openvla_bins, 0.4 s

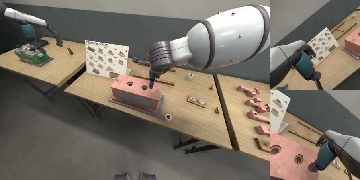R 120 -60 557, -1 63 78, 43 -70 57, 57, tips 21 6 153, 22 111 155, 8 55 93. L -462 -240 495, 1 63 77, -49 68 -55, 69, tips 21 -13 153, 29 -103 155, 6 -103 155. Base. Head 0 51. Camera 615, 0 -63 -78

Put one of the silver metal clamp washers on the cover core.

212 140 135 129 144 148 68 130 138 113 130 117 114 128 128 128 128 128 128 128 128 128 148 128 128 128 128 128 128 128 128 128 128 128 128 128 128
